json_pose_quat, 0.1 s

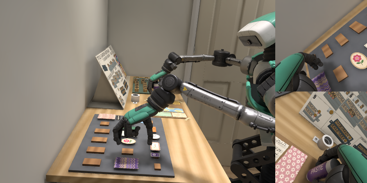R 610 -107 53, -8 -3 -100, 92 39 -9, 23, tips 15 26 124, 24 65 125, 6 64 124, -10 43 56, -22 42 51. L 479 496 74, -1 2 -100, -92 -39 0, 83, tips 14 2 124, 24 -95 125, 6 -96 125, -10 -41 66, -21 -39 59. Base. Camera 220 1129 440, 36 -89 -28, -92 -39 6
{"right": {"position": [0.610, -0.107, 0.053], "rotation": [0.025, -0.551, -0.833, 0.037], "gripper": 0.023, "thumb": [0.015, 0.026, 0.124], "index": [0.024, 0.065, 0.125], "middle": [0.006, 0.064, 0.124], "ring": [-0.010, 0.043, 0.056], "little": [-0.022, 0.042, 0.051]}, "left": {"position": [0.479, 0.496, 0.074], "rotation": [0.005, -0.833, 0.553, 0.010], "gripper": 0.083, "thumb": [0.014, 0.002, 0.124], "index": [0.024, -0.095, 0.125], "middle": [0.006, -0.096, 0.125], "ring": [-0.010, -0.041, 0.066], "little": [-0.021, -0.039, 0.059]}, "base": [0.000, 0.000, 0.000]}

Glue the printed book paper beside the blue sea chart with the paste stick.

{"right": {"position": [0.610, -0.108, 0.053], "rotation": [0.025, -0.552, -0.833, 0.037], "gripper": 0.009, "thumb": [0.016, 0.042, 0.120], "index": [0.023, 0.055, 0.122], "middle": [0.006, 0.059, 0.123], "ring": [-0.010, 0.042, 0.056]}, "left": {"position": [0.482, 0.528, 0.069], "rotation": [0.008, -0.834, 0.552, 0.010], "thumb": [0.015, 0.003, 0.124], "index": [0.024, -0.096, 0.125]}}
